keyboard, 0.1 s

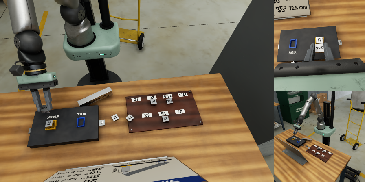R -327 523 270, 9 74 -67, -99 0 -13, 23. Camera 1446, 1 84 54, 100 -1 0

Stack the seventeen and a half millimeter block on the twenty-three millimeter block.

> f1 s3 x10
